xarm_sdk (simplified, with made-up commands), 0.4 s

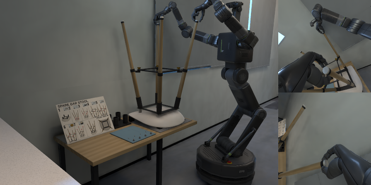R 533 -469 1438, 15 -13 -98, 96 -22 18, 16, tips 8 32 122, 19 61 125, 7 66 126, -11 43 56, -22 42 51. L 299 -92 1445, 16 -11 -98, -64 75 -19, 35, tips 15 -22 125, 24 -72 126, 6 -72 125, -10 -40 66, -22 -39 59. Base. Camera 1218 1862 1266, -20 -96 -21, -98 21 0
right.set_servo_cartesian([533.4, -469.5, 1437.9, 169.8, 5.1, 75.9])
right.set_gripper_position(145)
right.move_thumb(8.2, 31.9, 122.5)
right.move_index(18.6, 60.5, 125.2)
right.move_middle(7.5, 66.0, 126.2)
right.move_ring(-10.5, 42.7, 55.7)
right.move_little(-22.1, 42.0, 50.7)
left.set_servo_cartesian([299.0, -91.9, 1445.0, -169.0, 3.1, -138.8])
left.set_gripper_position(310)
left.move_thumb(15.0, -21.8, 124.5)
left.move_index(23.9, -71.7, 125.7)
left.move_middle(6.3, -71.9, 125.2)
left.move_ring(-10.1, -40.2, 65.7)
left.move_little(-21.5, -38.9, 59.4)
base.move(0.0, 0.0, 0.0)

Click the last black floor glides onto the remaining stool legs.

right.set_servo_cartesian([532.8, -471.8, 1440.4, 169.3, 5.3, 75.7])
right.set_gripper_position(149)
right.move_thumb(8.2, 30.5, 122.7)
right.move_index(18.9, 61.5, 125.2)
right.move_middle(8.1, 66.9, 126.4)
right.move_ring(-9.9, 42.7, 55.6)
right.move_little(-21.6, 42.0, 50.7)
left.set_servo_cartesian([298.7, -92.4, 1444.9, -169.0, 3.0, -138.8])
left.set_gripper_position(309)
left.move_thumb(15.2, -21.8, 124.5)
left.move_index(23.9, -71.6, 125.7)
left.move_middle(7.0, -72.2, 125.3)
left.move_ring(-10.1, -40.3, 65.4)
left.move_little(-21.1, -39.4, 59.1)
base.move(0.1, 0.0, 0.0)
